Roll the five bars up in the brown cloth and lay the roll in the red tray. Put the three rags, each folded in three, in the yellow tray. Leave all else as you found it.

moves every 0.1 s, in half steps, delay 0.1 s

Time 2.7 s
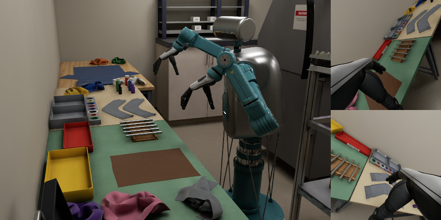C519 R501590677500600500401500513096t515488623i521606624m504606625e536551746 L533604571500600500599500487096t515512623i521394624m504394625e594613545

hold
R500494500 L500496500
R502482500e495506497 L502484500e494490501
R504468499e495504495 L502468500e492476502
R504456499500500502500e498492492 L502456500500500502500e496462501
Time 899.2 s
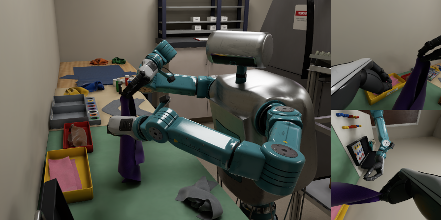C519 R468573502430567476507473404000t513539625i521548625m504550627e478582595 L467595478486554583599516505000t515459624i521447625m504448625e559589408

L537498516520472497500t500507500i500494500m500493500
L537500518520472497500t500502500i500499499m500498500
L538500520519472495500t500507500i500493499m500493500
L534500521521472495500t500503500i500497500m500498500
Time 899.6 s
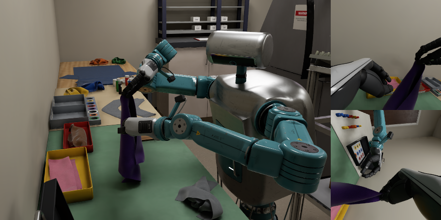C519 R468572502430567476507473404000t513539625i521548625m504550627e478582595 L474594482470543585595512528008t515465624i521442625m504441625e569587405

L525500527520470497500t500506500i500494500m500495500
L518498533520470499500t500503500i500497500m500498500
L513498538520472499500t500503500i500497500m500497500
L511500536518476498500m500498500
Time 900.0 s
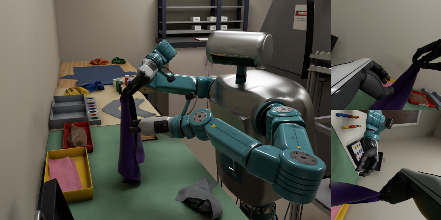C519 R468572502430567476507473404000t513539625i521548625m504550627e478582595 L479594488452532582587505549019t515470624i521436625m504437625e569592404

L508498525512484499500
L503498514506492499500
hold
hold
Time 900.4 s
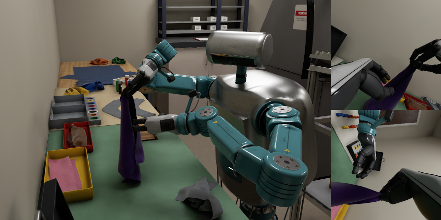C519 R468572502430567476507473404000t513539625i521548625m504550627e478582595 L480593492444526579582500558021t515471624i521435625m504435625e561596407

hold
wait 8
L499502502
L499502506
L497502513
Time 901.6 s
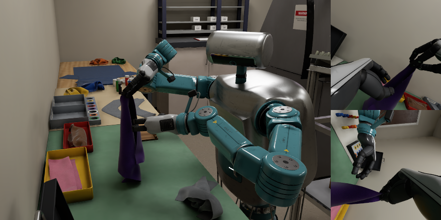C519 R468572502430567476507473404000t513539625i521548625m504550627e478582595 L480593493444526579582500558021t515471624i521435625m504435625e561596407

L494500518
L491502521
L491502523
L493502522
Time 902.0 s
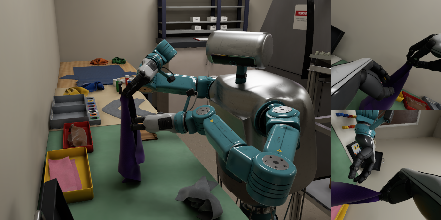C519 R468572502430567476507473404000t513539625i521548625m504550627e478582595 L478594496444526579582500558021t515471624i521435625m504435625e556597409

L495502522
L496502519
L498502517
L497502515
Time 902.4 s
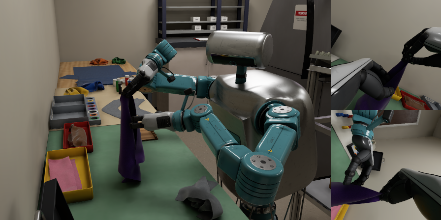C519 R468572502430567476507473404000t513539625i521548625m504550627e478582595 L477594501444526579582500558021t515471624i521435625m504435625e550598412

L497502515
L497502515
L499502515
L499500515e486496510
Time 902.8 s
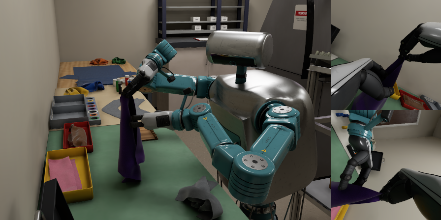C519 R468572502430567476507473404000t513539625i521548625m504550627e478582595 L477594504444526579582500558021t515471624i521435625m504435625e547599414

L499500515e486496510
L498500511e489498507
hold
hold
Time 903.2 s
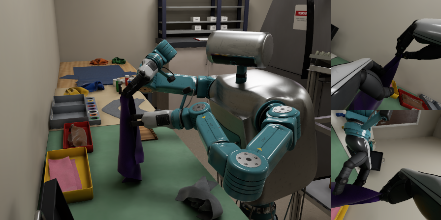C519 R468573502430567476507473404000t513539625i521548625m504550627e478582595 L477594507444526579582500558021t515471624i521435625m504435625e544598416

hold
hold
hold
hold
hold
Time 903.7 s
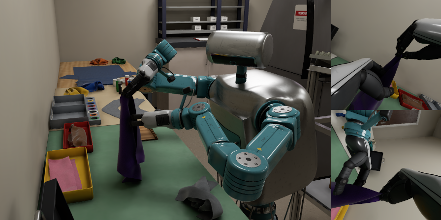C519 R468572502430567476507473404000t513539625i521548625m504550627e478582595 L476594507444526579582500558021t515471624i521435625m504435625e544598416

hold
hold
hold
hold
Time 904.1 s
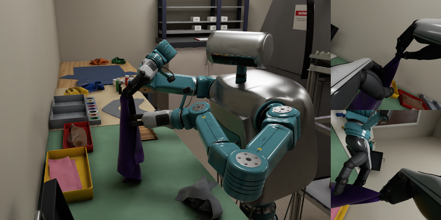C519 R468572502430567476507473404000t513539625i521548625m504550627e478582595 L476594507444526579582500558021t515471624i521435625m504435625e544598416

hold
hold
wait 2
L500500498t501498500i500501500m500501500
L498500499
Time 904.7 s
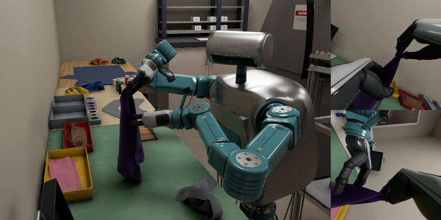C519 R468572502430567476507473404000t513539625i521548625m504550627e478582595 L476594507444526579582500558021t515471624i521435625m504435625e544598416

L498500499t501500500i499500500
L498500499t500498500i500501500
Lt500499500i500502500m500502500
L498500499t500499500i500501500m500501500
